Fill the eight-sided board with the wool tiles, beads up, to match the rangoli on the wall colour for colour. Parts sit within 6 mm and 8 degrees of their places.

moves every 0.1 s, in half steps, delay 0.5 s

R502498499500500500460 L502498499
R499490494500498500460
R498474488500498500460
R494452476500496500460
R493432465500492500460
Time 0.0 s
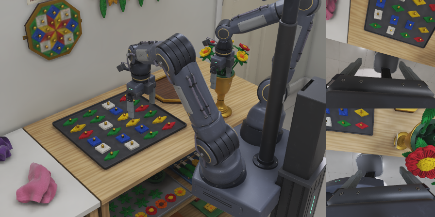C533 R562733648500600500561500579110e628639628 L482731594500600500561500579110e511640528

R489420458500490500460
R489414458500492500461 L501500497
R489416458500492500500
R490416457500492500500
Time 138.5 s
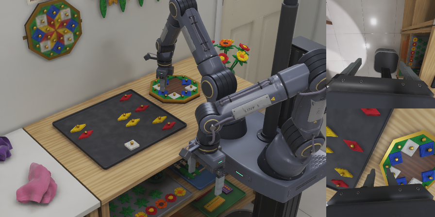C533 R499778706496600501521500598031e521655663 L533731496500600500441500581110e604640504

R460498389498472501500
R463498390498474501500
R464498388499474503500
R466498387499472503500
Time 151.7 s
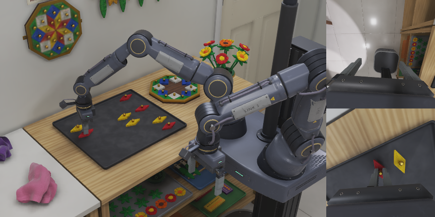C533 R417789642495600498462500593011e483681641 L533731496500600500441500581110e604640504

R563496600500532500500
R565498599500532500500
R567498598502532499500
R569498597502532499500
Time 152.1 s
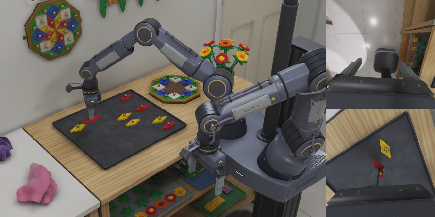C533 R426779660495600499478500598011e491673648 L533731496500600500441500581110e604640504

R570496596500532500500
R573498592500532500500
R575498591500532500500
R578498590500532500500
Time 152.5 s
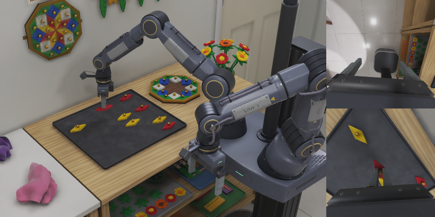C533 R438779677495600500498500600011e497669655 L533731496500600500441500581110e604640504

R582498588500532500500
R584498587501532502500
R582496583501532502500
R586496583502532499500
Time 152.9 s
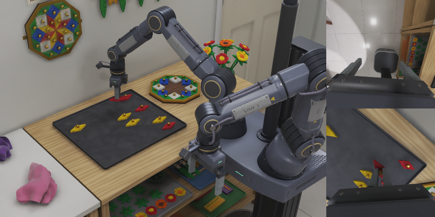C533 R452779697495600501521500598011e503668662 L533731496500600500441500581110e604640504

R586498579502530499500
R588498578500532500500
R592498577500532500500e537514539
R592500573500532500500e536516537
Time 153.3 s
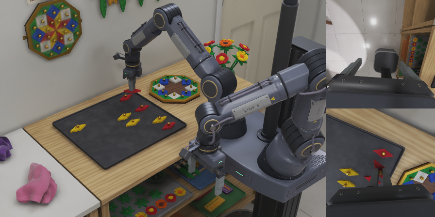C533 R469779715495600502543500590011e509668669 L533731496500600500441500581110e604640504

R589504568500528500500
R582508558500522500500
R562518544500514500500
R536524524
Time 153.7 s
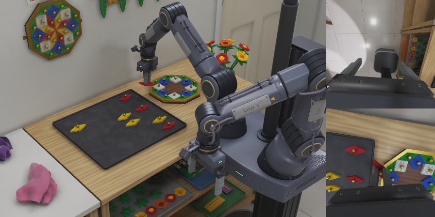C533 R489779733496600504564500576011e515670675 L533731496500600500441500581110e604640504

R516526509
R505520502
R502510499
hold
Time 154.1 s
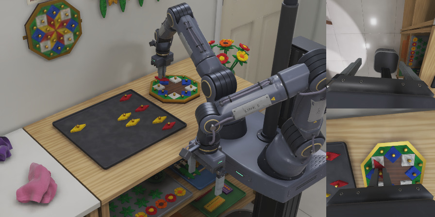C533 R505781745497600504576500565011e521674682 L533731496500600500441500581110e604640504

hold
R501512497501502502500
R503526496
R503530496500502500500
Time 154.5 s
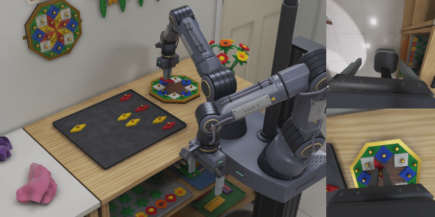C533 R507785746497600504576500565011e522677684 L533731496500600500441500581110e604640504

R502520499
R496512502
R495510503
R495508503
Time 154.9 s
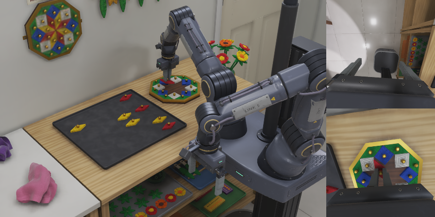C533 R507788746496600504577500564011e522679685 L533731496500600500441500581110e604640504

R498506501
hold
hold
hold
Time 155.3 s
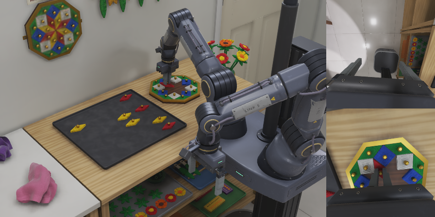C533 R506792746497600504577500564011e521681686 L533731496500600500441500581110e604640504

R500500500500500500520
hold
hold
hold
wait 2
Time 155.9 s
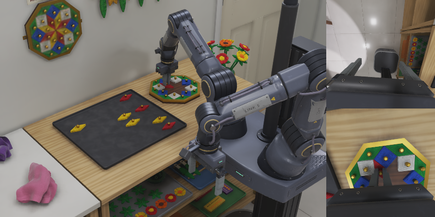C533 R506793746497600504577500564011e520682686 L533731496500600500441500581110e604640504

R504494498
R502474495
R501452486
R498444454500496500500
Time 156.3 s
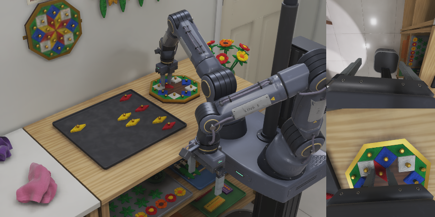C533 R506793746497600504577500564031e520683686 L533731496500600500441500581110e604640504

R495452419500492500500
R490468394498486501500
R489480383497482499500
R490492380496480497500
R491496382498480496500
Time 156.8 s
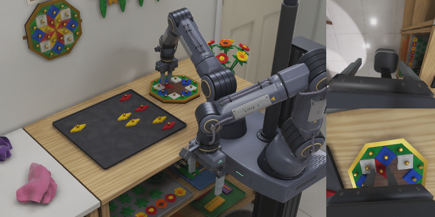C533 R506787744497600504577500564031e521675682 L533731496500600500441500581110e604640504

R492500381499480498500
R492500381497480499500
R492500384496480497500
R490502380496478497500
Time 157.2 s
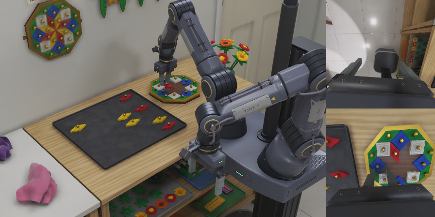C533 R503781720497600503569500573031e520662671 L533731496500600500441500581110e604640504

R489510383499478498500
R492520393499480498500
R493538413499484498500
R497550440499488498500
